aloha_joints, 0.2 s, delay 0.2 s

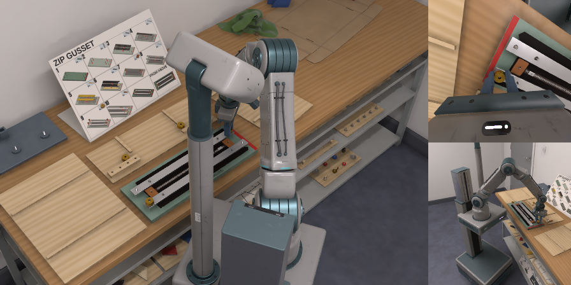R joints -19 35 17 109 -16 39 -47, 470 263 42, 1 0 -100, -100 -5 -1, 23. Torso joints 473. Base. Camera -816 -141 1379, 65 23 -72, 34 -94 0
[-0.336, 0.607, 0.302, 1.895, -0.282, 0.676, -0.814, 0.21, 0.473, 0.000, 0.000, 0.000]

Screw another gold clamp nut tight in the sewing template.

[-0.528, 0.587, 0.059, 1.895, -0.069, 0.653, -0.074, 0.16, 0.473, 0.000, 0.000, 0.000]
